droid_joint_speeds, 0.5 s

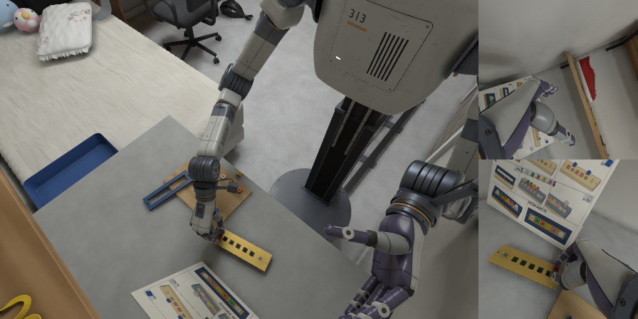R joints 17 23 -34 85 41 -46 17, 540 -87 831, -10 39 -92, 97 25 0, 2, tips 16 34 123, 16 60 125, 7 44 67, -10 41 59, -21 41 54. L joints 3 19 -9 142 -7 -57 131, 525 191 1257, 79 -59 14, -61 -75 26, 96, tips 15 12 123, 21 -106 124, 4 -106 125, -13 -107 122, -28 -104 102. Torso joints 838. Base. Camera 652 135 1642, -37 -38 -85, -68 73 -3

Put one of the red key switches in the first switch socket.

[-0.06, -0.06, 0.00, -0.01, -0.14, 0.05, 0.09, 1.00, 0.000, 0.000, 0.000, 0.000, 0.000, 0.000, 0.000, 0.000, 0.000, 0.000, 0.000, 0.000, 0.000, 0.000, 0.000, 0.00, 0.00, 0.00, 0.00, 0.00, 0.00, 0.00, 0.00, 0.000, 0.000, 0.000, 0.000, 0.000, 0.000, 0.000, 0.000, 0.000, 0.000, 0.000, 0.000, 0.000, 0.000, 0.000, 0.000, 0.000, 0.000, 0.000]
